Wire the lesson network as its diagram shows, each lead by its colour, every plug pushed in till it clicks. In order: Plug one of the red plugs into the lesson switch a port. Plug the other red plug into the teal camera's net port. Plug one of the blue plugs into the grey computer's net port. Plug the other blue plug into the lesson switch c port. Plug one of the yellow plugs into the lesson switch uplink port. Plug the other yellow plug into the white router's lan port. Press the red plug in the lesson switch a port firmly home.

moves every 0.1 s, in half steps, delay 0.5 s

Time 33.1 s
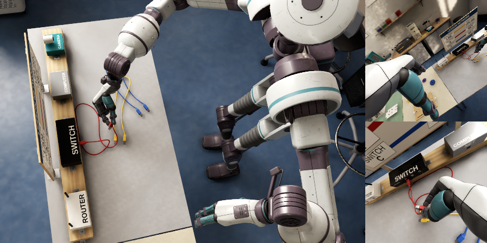C567 R469907413534551421428568513000t522544653i524571655m509556578e536859547 L563795297499600500599501514119t521514652i530370654m506370654e657829275

R455506616487524471500
R455508616487524471500t501508498e517488529
R457508617489524472500t500507498e511486523
R455506616489524472500e508488515
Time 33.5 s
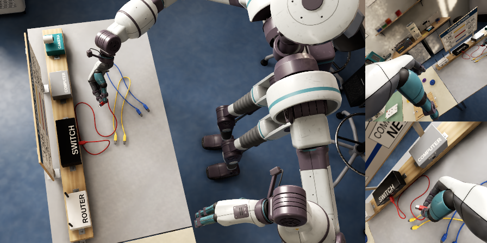C567 R459908438528536411447583518000t522544653i524571655m509556578e543856559 L563795297499600500599501514119t521514652i530370654m506370654e657829275

R456508615489524472500t501508498i501492497e503492508
R455510614489524472500t502509498i502490497e497494501
R454512611489524472500t502511497i502489496e487496494
R450512609488524474500t501513496i502487496e479494485
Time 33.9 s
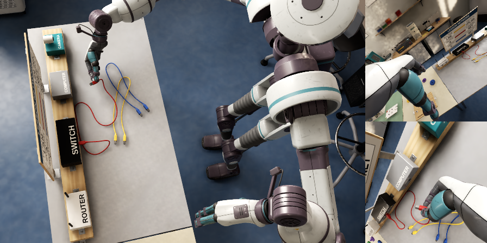C567 R449908462518523404469594517000t522544653i524571655m509556578e548854566 L563795297499600500599501514119t521514652i530370654m506370654e657829275

R451516603488522474500t501514495i502486495
R451518585491518478500t502515495i503484495
R455524563495514484500
R462528532498510490500
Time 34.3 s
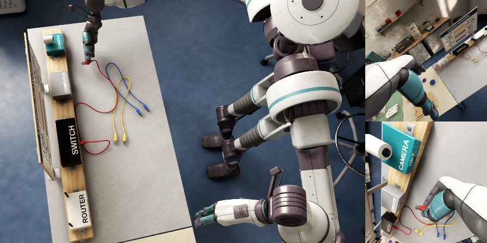C567 R439909487504513401492599512000t522544653i524571655m509556578e549852568 L563795297499600500599501514119t521514652i530370654m506370654e657829275

R469528509
R482518496
hold
Rt502512496i501487495
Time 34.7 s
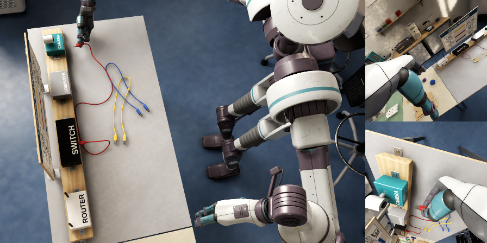C567 R428912509490505401512599504000t522545653i524571655m509556578e542851563 L563795297499600500599501514119t521514652i530370654m506370654e657829275

Rt501508498i500491497
Rt501506498i500493497
hold
R497500496i501493498
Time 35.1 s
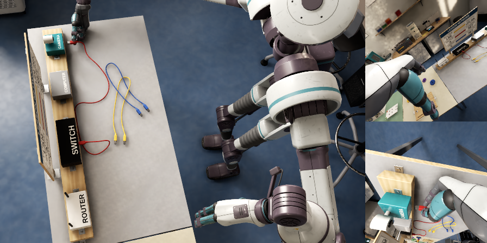C567 R422917513486504401516599501000t522545653i526571655m509556578e534851553 L563795297499600500599501514119t521514652i530370654m506370654e658829275

R495496493504502497500
R492492489507504495500
R489494490506502496500
R487498494
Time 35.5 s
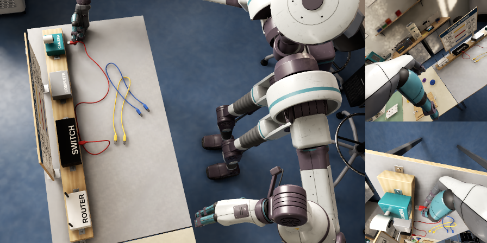C567 R422917513486504401516599502000t522544653i524571655m509556578e534851553 L563795297499600500599501514119t521514652i530370654m506370654e657829275

R488500496
R488500496
R492502498
R493500496t502508498i501491497
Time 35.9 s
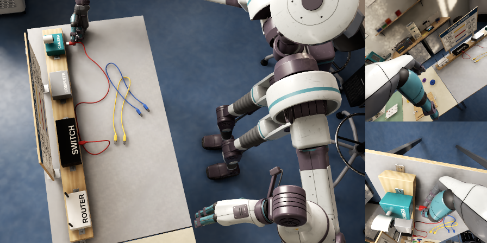C567 R420916512485507401518598504000t522544653i524571655m509556578e534850553 L563795297499600500599501514119t521514652i530370654m506370654e657829275

R493498496t502507499i501492498
R491498496t503508498i502491497
R490498493t503510497i502489496
R490498493t503511497i502487496
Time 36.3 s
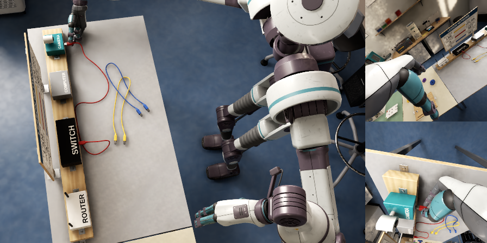C567 R418916511485508401519598505000t522544653i524571655m509556578e531849550 L563795297499600500599501514119t521514652i530370654m506370654e657829275

R493500496t503512496i502486495
R495500497t503514496i502485495
R496500496i503484494
hold
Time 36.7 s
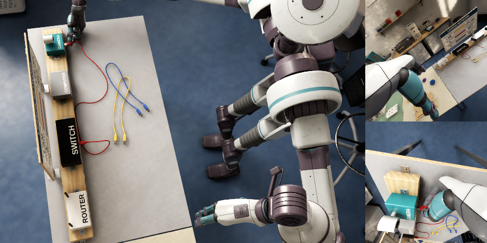C567 R417916511485508402519598505000t521544653i524572655m509556578e530848548 L563795297499600500599501514119t521514652i530370654m506370654e657829275

Rt505514496
hold
hold
hold
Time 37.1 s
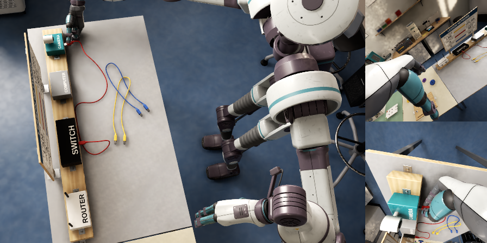C567 R416916510485508402519598505000t520545653i524571655m509556578e528848546 L563795297499600500599501514119t521514652i530370654m506370654e657829275

hold
hold
hold
hold
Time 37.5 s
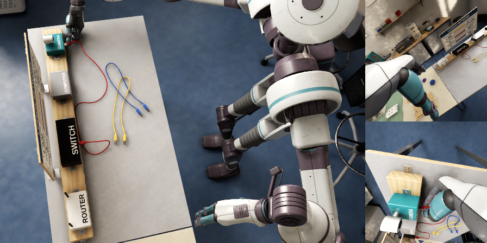C567 R416916510485508402519598506000t520545653i525571655m509556578e528847546 L563795297499600500599501514119t521514652i530370654m506370654e657829275

hold
R502498496t507515496i502485495
R508498497
R513498500
R516500504t505512496i502487495
R517500506t502508498i501491497
R519500507t501506498i501493498
R517500506
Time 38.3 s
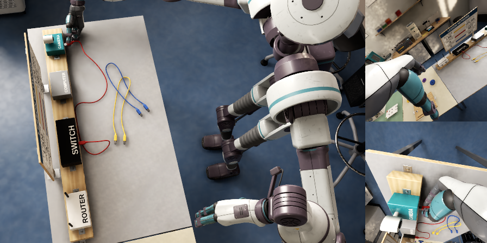C567 R416916510485508402519598506000t520545653i525571655m509556578e528848546 L563795297499600500599501514119t521514652i530370654m506370654e657829275

R514498503
hold
hold
hold
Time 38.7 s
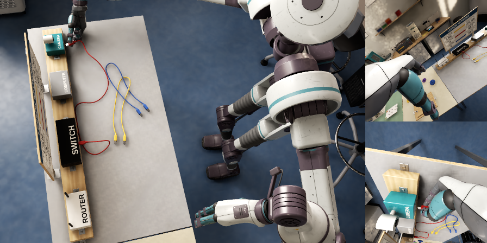C567 R419916510485508402519598506000t524544653i525571655m509556578e532849551 L563795297499600500599501514119t521514652i530370654m506370654e658829275

hold
R500500500503508508500
R500500500503518517500e552510557
R502502501504522520500t500508498i501491497
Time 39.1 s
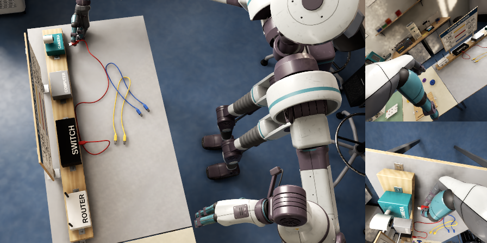C567 R422916511485509402519598506000t523544653i524572655m509556578e536851556 L563795297499600500599501514119t521514652i530370654m506370654e657829275

R502498501504520520500t500509498i501490497
R503498499503514513500t501511497i502488496
Rt501513496i502487496
Rt502511496i502489496
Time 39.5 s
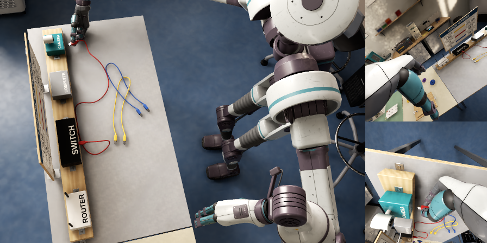C567 R421916511483509402517598506000t523544653i524572655m509556578e538851557 L563795297499600500599501514119t521514652i530370654m506370654e658829275

Rt501507498i501493498
R498502499
R495502497496506500500
R489502495495512497500
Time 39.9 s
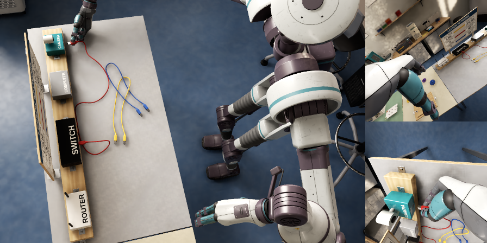C567 R421916511469508405505600507000t523544653i524571655m509556578e548853568 L563795297499600500599501514119t521514652i530370654m506370654e657829275

R487502496496510498500
R485500495
R488502496
R490500497
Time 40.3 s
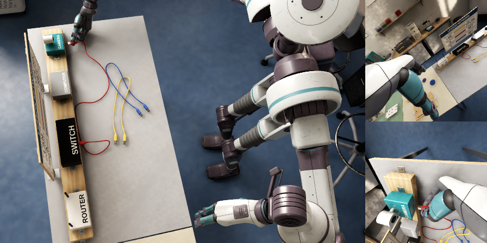C567 R421916511468508405505600507000t522544653i524571655m509556578e549853568 L563795297499600500599501514119t521514652i530370654m506370654e657829275

R492498498
R493498496
R493500496
R491498496t501508498i501490497
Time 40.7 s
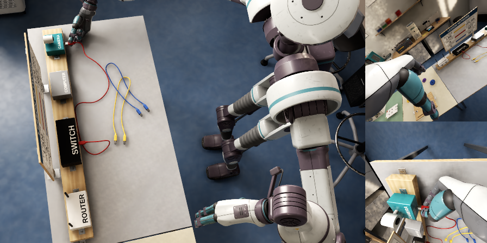C567 R418916510463506407506600504000t522544653i524572655m509556578e548854566 L563795297499600500599501514119t521514652i530370654m506370654e657829275

R491498496t502510497i502489496
R492498494t502511497i502487496
R492500494t503513496i503486495
R492498494t503514496i503485495
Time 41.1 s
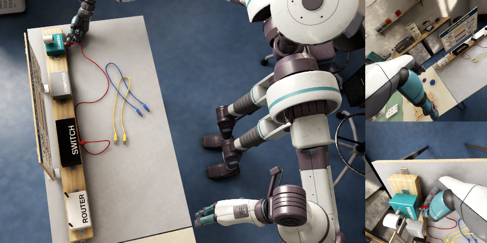C567 R417916509463506407506600504000t522544653i524572655m509556578e547854565 L563795297499600500599501514119t521514652i530370654m506370654e657829275

R494498495i503484494
Rt503514496
hold
hold
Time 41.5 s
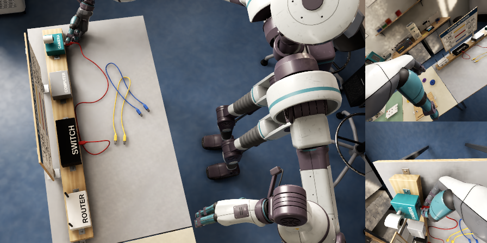C567 R415916509463506407506600504000t521544653i524571655m509556578e545854564 L563795297499600500599501514119t521514652i530370654m506370654e657829275

R496500498t502507498i501492497
R500502500t501500500i500499500
R502502501t500499500i500501500
Rt500499500
R511500501t500499500i500501500
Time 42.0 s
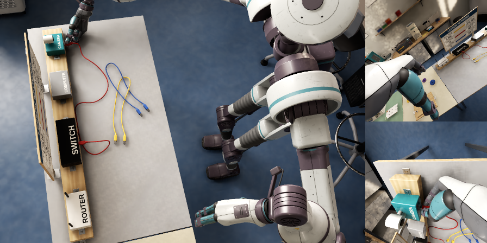C567 R415916509463506407506600504000t521545653i525571655m509556578e545854563 L563795297499600500599501514119t521514652i530370654m506370654e657829275

R521500502
R524500505t500496500i500504500
R520498505
R513500502
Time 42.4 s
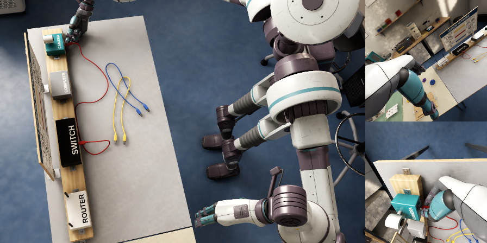C567 R415916509463506407506600504001t521543653i524573655m509556578e545854563 L563795297499600500599501514119t521514652i530370654m506370654e658829275

Ri499501500m500499505
Rm500498509
Rm500499510
Rt501502500i500497500m500499510
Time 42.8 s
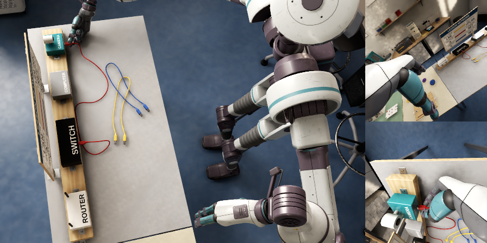C567 R418916509463506407506600504003t521542653i525574655m509556578e549855567 L563795297499600500599501514119t521514652i530370654m506370654e657829275

R499500502t500505500i500494500
hold
Rt500505500i501494500
Rt500504500i501494500
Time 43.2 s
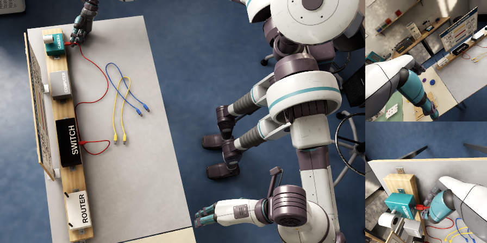C567 R420916510463506407506600504007t521539653i524577655m509555583e550855568 L563795297499600500599501514119t521514652i530370654m506370654e657829275

Rt500504500i500498500
Rt501505498i501492497
Rt502517494i503480492m500500497
Rt504528488i506469486m500499496
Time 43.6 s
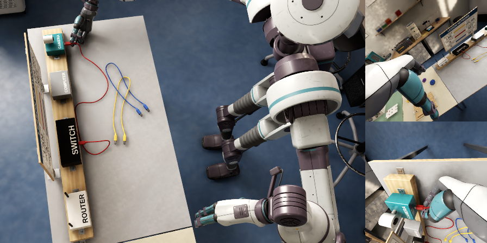C567 R420916510463506407506600504000t521543653i524573655m509554592e550855568 L563795297499600500599501514119t521514652i530370654m506370654e657829275

Rt504533486i507466484
Rt504529488i506469486m500500496
Rt504532486i507467484m500500496
Rm500500496
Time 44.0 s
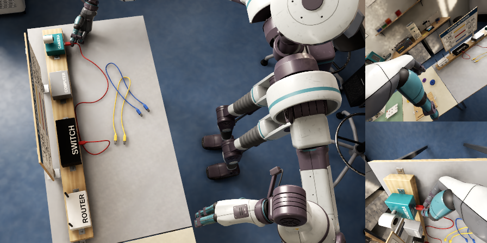C567 R420916510463506407506600504000t521545653i524570656m509554593e550855568 L563795297499600500599501514119t521514652i530370654m506370654e657829275

Rm500500496
Rm500500496
R496496500
R494494499m500501497
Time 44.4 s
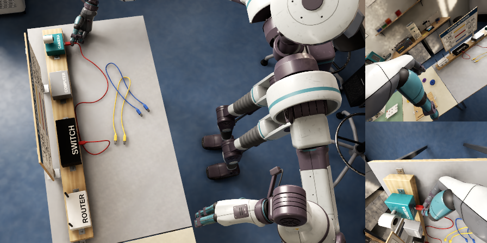C567 R420917510463506407506600504000t522547653i525568655m509553588e550855568 L563795297499600500599501514119t521514652i530370654m506370654e657829275

R491494496
R487494494
R484494492t504532486i507466483m500501498
R482494491
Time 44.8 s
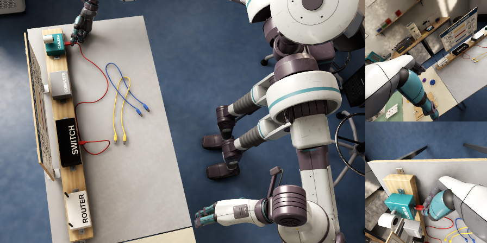C567 R420917510463506407506600504000t522547653i525568655m509553583e550855568 L563795297499600500599501514119t521514652i530370654m506370654e657829275

R483494489
R483494489
hold
R487494491
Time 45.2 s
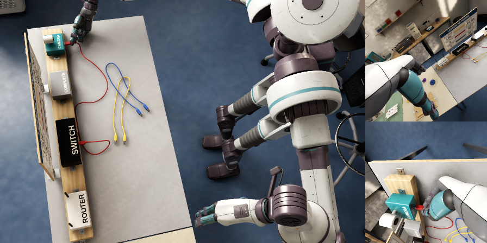C567 R420916510463507407507600504000t521547653i525568655m509554580e549855567 L563795297499600500599501514119t521514652i530370654m506370654e657829275

hold
hold
R493498496m500501500
R498500499499500502500t504522491i505476489m500500503
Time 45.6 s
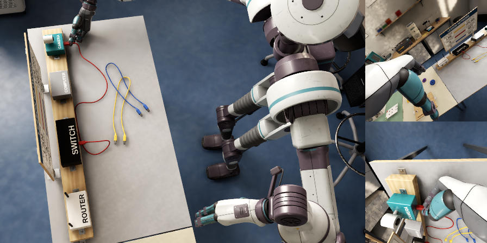C567 R418916510463507407507600505000t521547653i524568655m509555579e548855566 L563795297499600500599501514119t521514652i530370654m506370654e657829275

R500500500t502504498i501495497m500500507
Rt501492500i499510499m500499513
Rt501490501i499511500
R500502500t500489501i498511500
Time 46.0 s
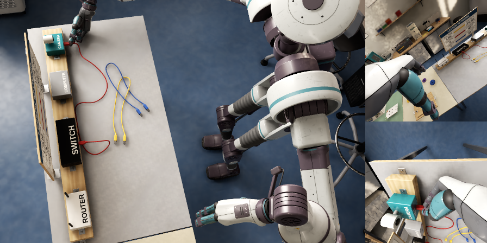C567 R418916510463507407507600505000t521547653i524568655m509555579e548855566 L564795297499600500599501514119t521514652i530370654m506370654e657829275

R503502504t500494501i499506501m499500502
R507502508t500499500i500501500m499500501
R513500520t500501500m500500501
R516496530i500499500
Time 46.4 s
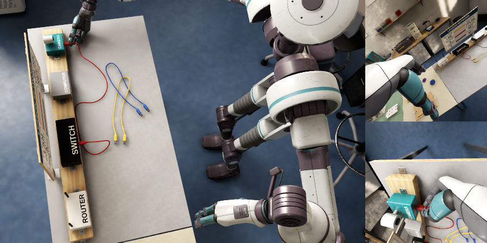C567 R418916510463506407506600504000t521544652i524572654m509555588e548855566 L563795297499600500599501514119t521514652i530370654m506370654e658829275

R523484538
R530466538
R542446523504494506500e539466557
R553436502506486514500e544462560
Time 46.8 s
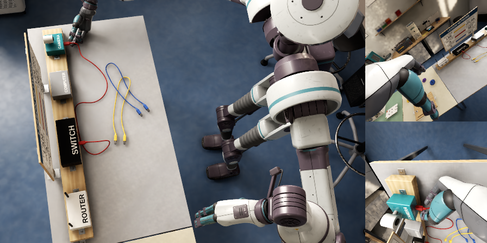C567 R419916511463506407506600504011t522536653i523580655m508555592e549855567 L563795297499600500599501514119t521514652i530370654m506370654e658829275

R557450470512474526500
R559476444516462535500
R555492429518458540500
R552500427518458540500
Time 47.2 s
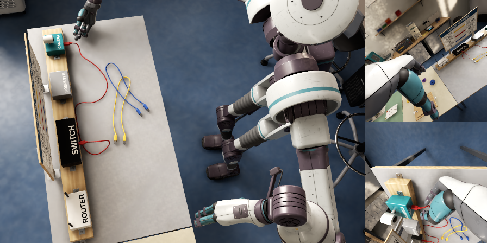C567 R424913518463506407506600504010t522537653i523579655m509555593e554853573 L563795297499600500599501514119t521514652i530370654m506370654e657829275

R553504426518458540500
R553504426517458542500
R552504423517458542500e505504503
R552506423518458540500
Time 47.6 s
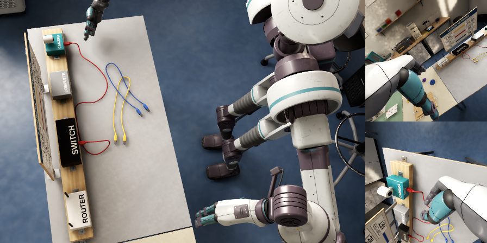C567 R438903511482511402484598514010t521537653i523579655m509555593e563847583 L564795297499600500599501514119t521514652i530370654m506370654e658829275

R552504423520460541500
R552504423520460541500
R553506421518458540500
R554506422518458540500
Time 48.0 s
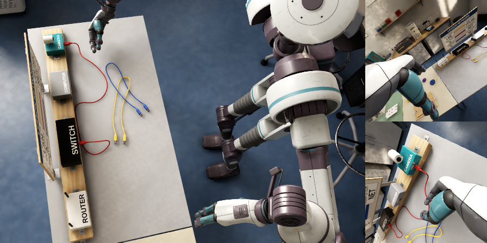C567 R450905495507523403450585516010t521537653i523579655m509555593e566849584 L563795297499600500599501514119t521514652i530370654m506370654e657829275

R555506420518460540500
R554504422518460540500
R555504420518458540500e487508485
R557506421518458540500e486508484
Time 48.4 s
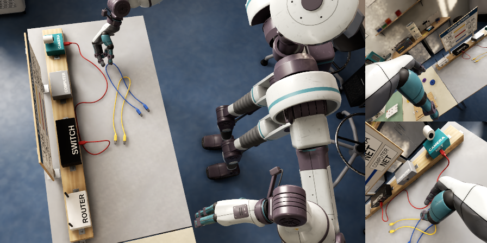C567 R462907479526542413424564508010t521537653i523579655m509555593e566850584 L563795297499600500599501514119t521514652i530370654m506370654e657829275

R557506421518460540500e485512481
R555508425517462538500
R546502434514466534500
R541504444513472529500
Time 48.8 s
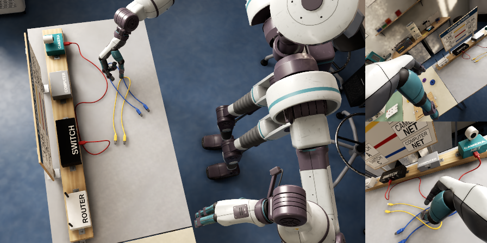C567 R474909463535562429408539489010t521537653i523579655m509555593e565852582 L563795297499600500599501514119t521514652i530370654m506370654e657829275

R532504458509478522500
R525504468506484514500
R512500484504492509500
hold
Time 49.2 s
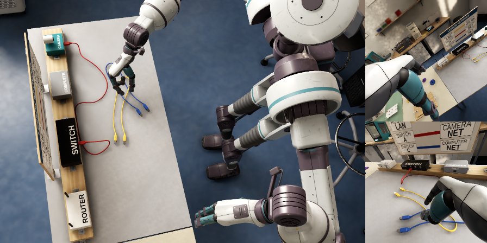C567 R484911449533578447407517468010t521537653i523579655m509555593e562855578 L563795297499600500599501514119t521514652i530370654m506370654e657829275

R500500500
hold
R501502498
R506508492
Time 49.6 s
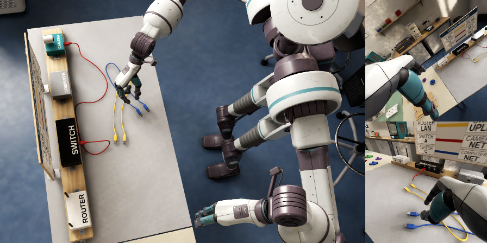C567 R491912440527587458412504453010t521537653i523579655m509555593e560858574 L563795297499600500599501514119t521514652i530370654m506370654e657829275

R515518483499502497500
R523530476
R525536472501502498500
R517538479
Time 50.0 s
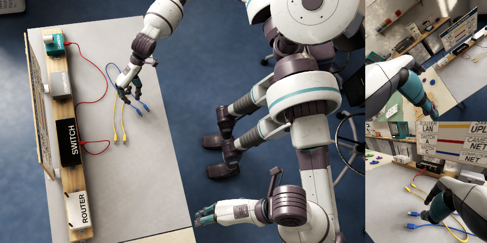C567 R492912439525588459412503452010t521537653i523579655m509555593e560859573 L563795297499600500599501514119t521514652i530370654m506370654e657829275

R511536487501502498500
R504528496
R501520498
hold
